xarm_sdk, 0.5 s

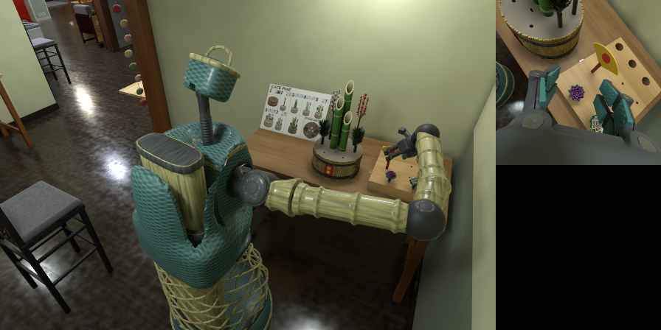R 722 -523 172, 38 44 -81, 75 -66 -1, 71. Base. Camera -630 -738 1020, 62 51 -59, 61 -79 -3
arm.set_servo_cartesian([721.9, -522.6, 172.4, -179.4, -35.8, 48.2])
arm.set_gripper_position(537)
base.move(0.0, 0.0, 0.0)

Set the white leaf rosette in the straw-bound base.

arm.set_servo_cartesian([733.1, -632.3, 122.2, -179.9, -20.0, 29.8])
